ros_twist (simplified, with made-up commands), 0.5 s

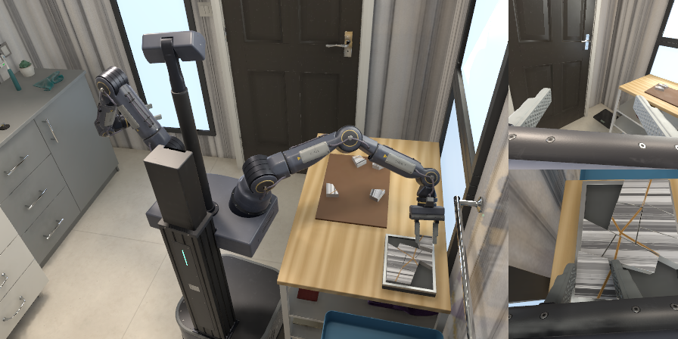R 150 -791 827, -61 -18 -77, -28 96 0, 47. L 275 413 1075, 83 -56 -7, -56 -83 2, 110. Base. Camera -982 -775 2060, 67 38 -64, 42 -90 -10

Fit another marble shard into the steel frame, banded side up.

right_twist: {linear: {x: -0.004, y: -0.001, z: -0.029}, angular: {x: 0.00, y: 0.00, z: 0.00}}
right_gripper: {position: 0.037}
left_twist: {linear: {x: 0.000, y: 0.000, z: 0.000}, angular: {x: 0.00, y: 0.00, z: 0.00}}
left_gripper: {position: 0.110}
cmd_vel: {linear: {x: 0.000, y: 0.000}, angular: {z: 0.000}}
